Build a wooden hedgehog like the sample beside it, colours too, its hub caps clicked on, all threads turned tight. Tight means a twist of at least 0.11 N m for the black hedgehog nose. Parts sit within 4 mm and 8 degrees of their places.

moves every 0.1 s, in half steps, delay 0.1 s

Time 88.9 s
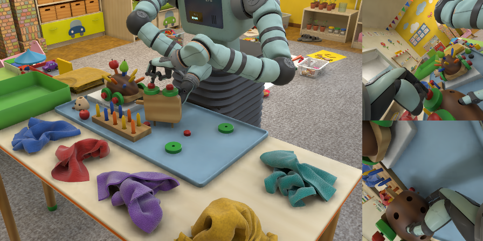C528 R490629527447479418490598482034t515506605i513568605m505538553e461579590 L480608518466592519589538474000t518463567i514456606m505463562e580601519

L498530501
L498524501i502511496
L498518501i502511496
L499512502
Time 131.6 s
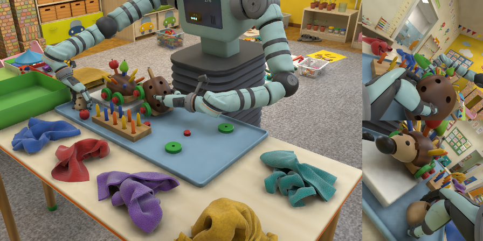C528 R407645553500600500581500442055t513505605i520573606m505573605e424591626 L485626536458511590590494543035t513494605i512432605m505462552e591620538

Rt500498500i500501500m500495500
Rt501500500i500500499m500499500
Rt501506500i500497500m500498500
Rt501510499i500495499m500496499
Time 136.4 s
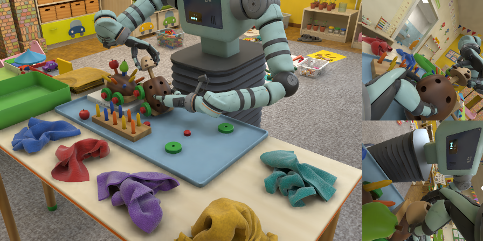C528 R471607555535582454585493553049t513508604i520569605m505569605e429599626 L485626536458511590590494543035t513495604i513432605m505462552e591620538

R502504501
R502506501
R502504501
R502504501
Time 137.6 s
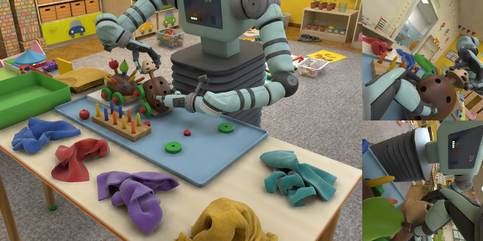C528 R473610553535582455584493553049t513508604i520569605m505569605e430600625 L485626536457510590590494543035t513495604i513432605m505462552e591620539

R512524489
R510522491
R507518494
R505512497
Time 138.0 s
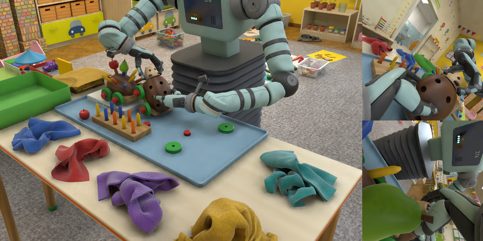C528 R475615550535582454585494553049t513508604i520569605m505569605e433603624 L485627536457510590590494543035t513495604i513432605m505462552e591620539

hold
hold
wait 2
R501502504498500501500t499512499
hold
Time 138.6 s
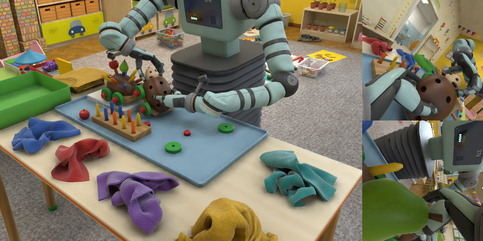C528 R475616550535582454585494553049t513508604i520569605m505569605e434604623 L485626536457510590590494543035t513495604i513432605m505462552e591620539

R501502502
hold
hold
Rt500509500i500496500m500496500
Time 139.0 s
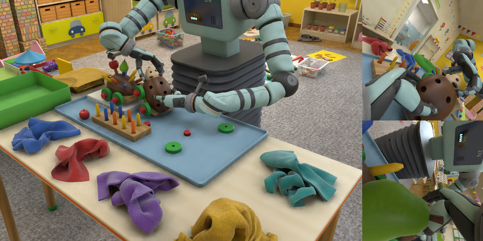C528 R475616550534581453585494553049t512508604i520569605m505570605e434604624 L485627536457510590590494543035t512495604i513432605m505462552e591620539

Rt500503500i500498500m500498500
Rt500499500i500501500m500501500
Rt500499500i500501500m500501500
Rt500498500i500502500m500502500
Rt500498500i500503500m500502500
Rt500495500i500506500m500506500
Rt501494500i500507500m500509500
Rm500509500
Rt501498500m500503500
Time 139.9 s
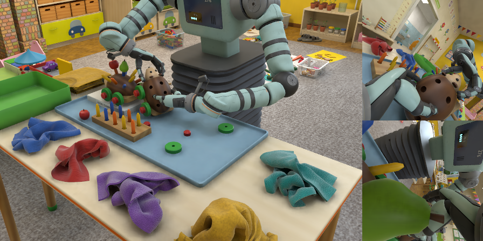C528 R475616550534581453585494553062t512502604i520576605m505576605e434604624 L485627536458510590590494543035t512495604i513432605m505462552e591620539

hold
Rm500498500
R501500504
R500496506
R496490509
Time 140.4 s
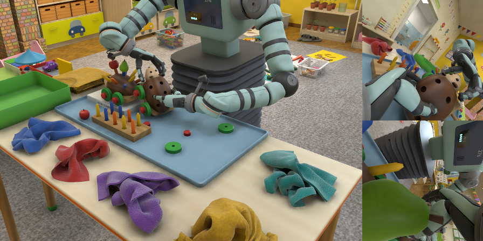C528 R475616550534582453585494553066t513500604i520579605m505579605e434604624 L485627536458510590590494543035t512495604i513432605m505462552e591620539

R492480517500502500500
R491472527502502501500
R495468545509508502500
R500470562513516503500
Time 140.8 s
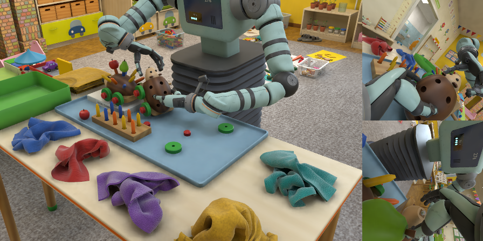C528 R474610554533583454586494551066t513500604i520579605m505579605e431602626 L485627536458510590590494543035t512495604i513432605m505462552e591620539

R503480582522524505500e465492555
R502494597529532507500e462490570
R489512600536540509500e462486582
R471530596540544510500
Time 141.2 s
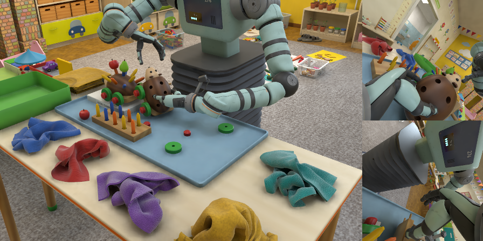C528 R473607573520591463595492530066t513500604i520579605m505579605e423600638 L485627536458510590590494543035t512495604i513432605m505462552e591620539

R451546581540544510500
R434558565537542509500
R430568547533538508500
R436570531529530507500
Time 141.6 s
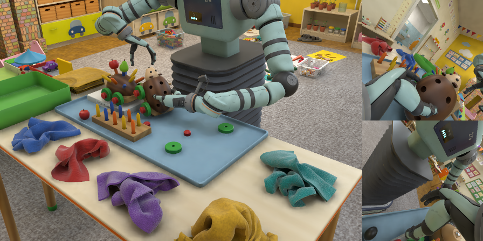C528 R461618590505599486600495496066t513500604i520579605m505579605e417597658 L485626536458510590590494543035t512495604i513432605m505462552e591620539

R451562519520522507500e504506524
R470552510512514505500
R487538505505506503500
R497524503502502501500
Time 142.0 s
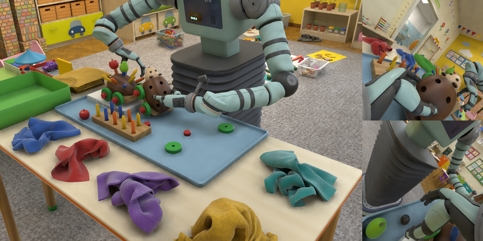C528 R451631594500600500598499481066t513500604i520579605m505579605e418598666 L485627536458510590590494543035t512495604i513432605m505462552e591620539

R501512502
R502504501
hold
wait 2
R501502502t500506500i500495500m500494500
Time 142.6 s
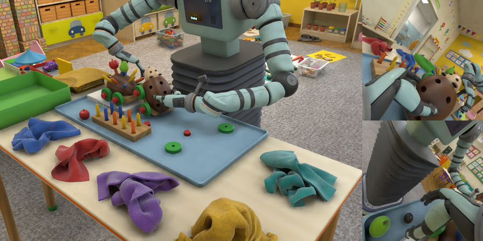C528 R451633594500600500598500480066t513500604i520579605m505579605e419599667 L485627536458510590590494543035t512495604i513432605m505462552e591620539

R501504502t500511500i500489500m500489500
R502508499t500512500i500488500m500488500
R502512499t500503500i500499500m500499500
R502512501t500513499i499495500m500494499 Lt505470495
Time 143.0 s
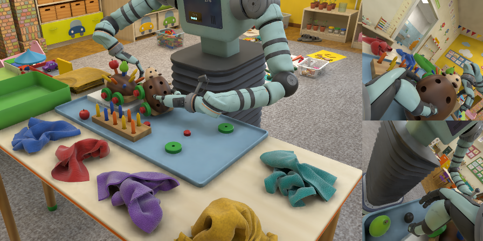C528 R451634594500600500598500480045t513510605i520568605m505568605e419600666 L485627536458510590590494543035t512495604i513432605m505462552e591620539

R502512501t500503500i500496500m500497500
R502512501t500502500m500496500
R502514499498500501500t500507499i500495499m500496499
R502514499t500499500i500499500m500499500
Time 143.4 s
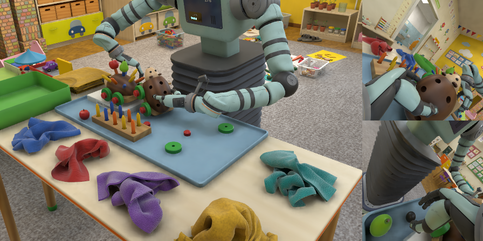C528 R451636593500600500598500480037t513515604i520565606m505565605e420601667 L485627536458510590590494543035t513495604i513432605m505462552e591620539

R502512501i500501500
R502514501
R500518500i500501500m500501500
R500522500
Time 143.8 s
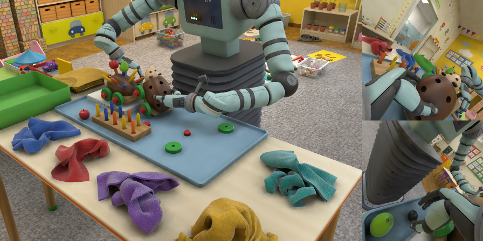C528 R451639593500600500598500480037t513515604i520565605m505564605e421603667 L485627536458510590590494543035t513495604i513432605m505462552e591620539

R502526501
R502524501
R501516502
R501508502
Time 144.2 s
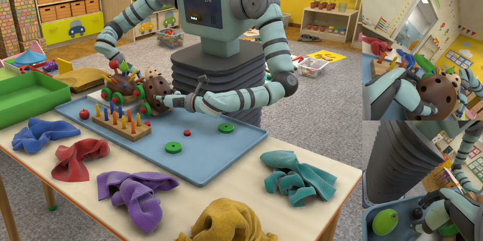C528 R451644593500600500598500480038t513514604i520565605m505565605e423605667 L485627536458510590590494543035t513495604i513432605m505462552e591620539

hold
R502502501
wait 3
Rt500506500i500494500m500495500
Rt500511500i500489500m500489500
Rt500504500i500499500m500499500
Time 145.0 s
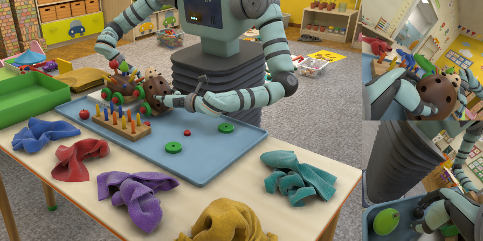C528 R451645593500600500598500480036t513515604i520563605m505564605e424606667 L485627536458510590590494543035t513495604i513432605m505462552e591620539

Rt500508498i499497499m500497499
Rt500502500i500495500m500496500
Rt500503500i500495500m500496500
Rt500497501i500501500m500496501
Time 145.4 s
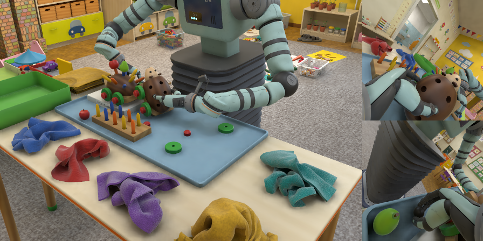C528 R451645593500600500598500480022t513523604i520558605m505558605e424606667 L485627536458510590590494543035t513495604i513432605m505462552e591620539

Rt500502500i500499500m500501500
Rt501507498i499497499m500499499 Lt503470494
Rt501510497i499495498m500498498
R501496502t501507498i499497499m500498499
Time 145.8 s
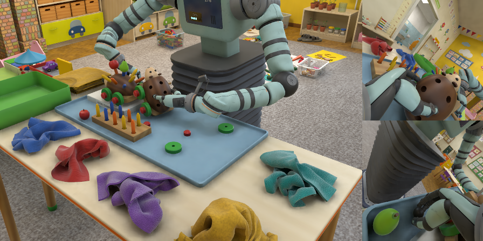C528 R451645593500600500598500480021t513522604i520557606m505556605e424606667 L485627536458510590590494543035t513495604i513432605m505462552e591620539

R502488501t501507499i500495499m500496499
R503470497496496499500
R504448493491494498500e487482489
R507424488488490495500m500497499e481474484
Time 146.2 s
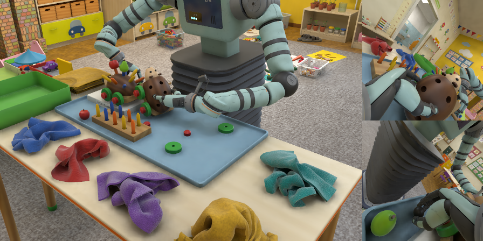C528 R452641593500600498598500481020t513523604i520556605m505555605e422604667 L485627536458510590590494543035t513495604i513432605m505462552e591620539

R512402482481484492500t501508498e476462477
R515388478477480490500t501509497i499495499e475458469
R518382473474478488500t501511497i499494499m500496499e477458460
R522382465472476489500e480460447
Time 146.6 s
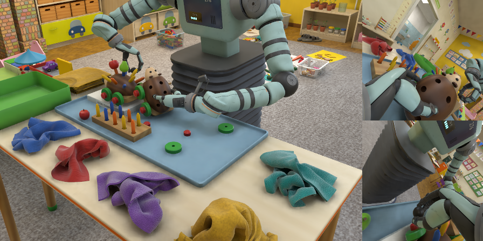C528 R454620588506599485599493492019t513524604i520556605m505555605e418597663 L485626536458510590590494543035t513495604i513432605m505462552e591620539

R526386456472476489500e487464435
R529404445470476487500
R535434437470474487500
R537474435472476489500
